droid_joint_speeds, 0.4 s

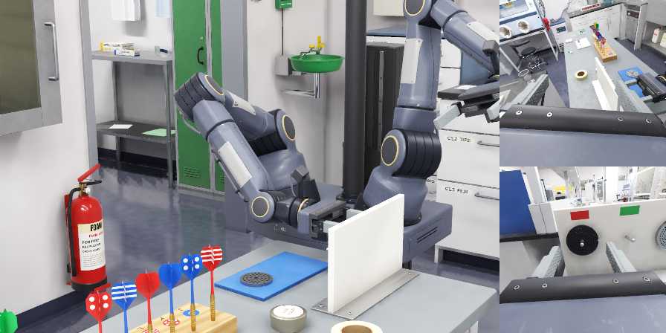R joints -14 69 25 92 99 42 16, 421 283 94, -1 100 0, 100 1 -1, 75. L joints 57 -25 -13 119 68 69 53, 312 431 303, 96 -12 -26, -20 -94 -29, 110. Torso joints 458. Camera 1754 1013 587, -77 -58 -24, -60 80 -2

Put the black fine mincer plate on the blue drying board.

[-0.14, 0.09, 0.01, -0.15, 0.12, -0.07, -0.03, 0.32, 0.00, 0.00, 0.00, -0.01, 0.00, 0.00, 0.01, 0.00, -0.003]
